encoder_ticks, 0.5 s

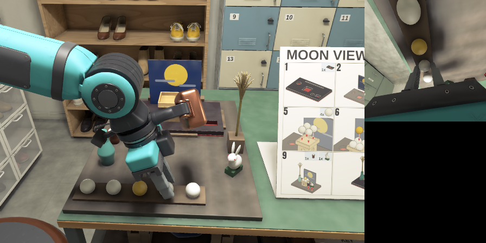R joints -21 -12 119 0 53 1, 558 195 40, 32 12 -94, -36 93 0, 28. Camera 729 -166 433, -31 79 -53, 93 36 0
1804,1909,3407,2045,2646,2056,28

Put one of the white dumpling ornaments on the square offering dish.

1748,1909,3364,2023,2710,2123,22
